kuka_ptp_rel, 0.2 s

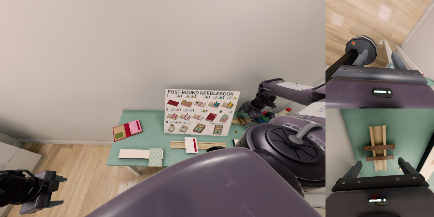R joints 80 96 -117 60 -57 19 -2, 216 -727 852, 0 0 -100, -88 48 0, 108. L joints 108 82 -126 127 -73 -9 34, 330 329 919, 0 0 -100, 99 -15 0, 70. Torso joints 780. Base. Head -29 52. Camera 119 -37 1484, 54 -30 -79, -48 -88 0

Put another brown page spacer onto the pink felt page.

R: PTP_REL {A1 -1.76, A2 -1.87, A3 -2.86, A4 -0.98, A5 4.29, A6 2.30, A7 2.78}
L: PTP_REL {A1 0.00, A2 0.07, A3 -0.01, A4 0.02, A5 0.00, A6 -0.02, A7 -0.04}
